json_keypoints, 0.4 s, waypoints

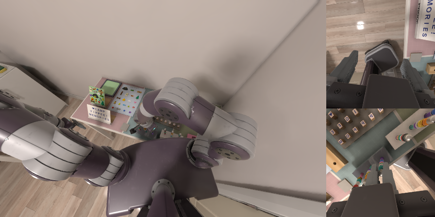R 264 22 169, 11 -14 -99, -82 -57 -1, 12. L 262 445 234, 0 1 -100, 74 -68 0, 94. Base. Camera 6 -8 853, 49 -8 -87, -15 -99 0
{"right": {"points": [251.7, 38.0, 287.7, 277.4, 30.9, 169.6, 251.2, 12.6, 169.3]}, "left": {"points": [261.7, 444.7, 354.4, 304.2, 406.9, 234.4, 220.2, 484.0, 234.5]}, "base": [0.0, 0.0, 0.000]}

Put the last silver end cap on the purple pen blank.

{"right": {"points": [251.9, 37.6, 279.6, 272.9, 27.3, 161.5, 256.3, 15.6, 161.3]}, "left": {"points": [261.7, 444.8, 354.4, 304.1, 407.1, 234.3, 220.2, 484.2, 234.5]}, "base": [0.2, 0.0, 0.000]}
